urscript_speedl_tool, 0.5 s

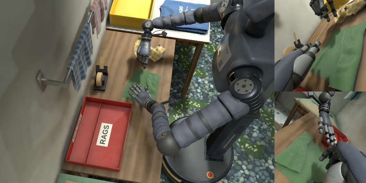R 88 1235 996, -4 96 -29, -15 -29 -94, 33, tips 15 14 125, 15 80 125, 6 43 74, -10 40 66, -22 39 60. L 71 1284 764, -16 96 23, 47 28 -84, 30, tips 55 -104 75, 27 -144 97, 4 -154 102, -17 -144 98, -39 -121 88. Base. Camera 2099, 3 84 54, 100 -3 0

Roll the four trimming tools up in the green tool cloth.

speedl(in_tool([0.006, 0.057, 0.039, 0.31, 0.01, -0.10]), a=5) # right
rq_move(139) # right
set_thumb([0.000, -0.018, 0.000]) # right
set_index([0.000, 0.016, 0.000]) # right
set_middle([0.000, 0.000, 0.000]) # right
set_ring([0.000, 0.000, 0.000]) # right
set_little([0.000, 0.000, 0.000]) # right
speedl(in_tool([-0.046, -0.011, 0.010, -0.24, 0.12, 0.55]), a=5) # left
rq_move(175) # left
set_thumb([0.000, 0.000, 0.000]) # left
set_index([0.000, 0.000, 0.000]) # left
set_middle([0.000, 0.000, 0.000]) # left
set_ring([0.000, 0.000, 0.000]) # left
set_little([0.000, 0.000, 0.000]) # left
set_base([0.000, 0.000, 0.000])
